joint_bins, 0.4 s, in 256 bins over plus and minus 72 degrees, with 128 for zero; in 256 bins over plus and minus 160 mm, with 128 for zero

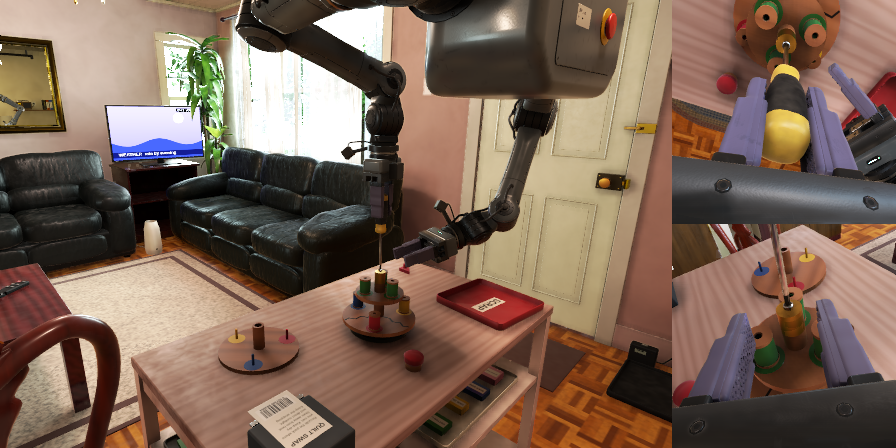R joints 39 53 -124 98 42 19 -137, 285 -115 986, 40 88 -26, 91 -42 0, 47. L joints 88 -3 -110 103 -71 -5 26, 315 -59 1104, -2 1 -100, 19 -98 -1, 27. Torso joints 745. Base. Camera -292 661 1330, 70 -66 -27, -69 -73 1

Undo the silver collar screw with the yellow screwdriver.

128 128 128 128 128 128 128 127 127 129 129 129 128 126 216 49 128 128 128 128
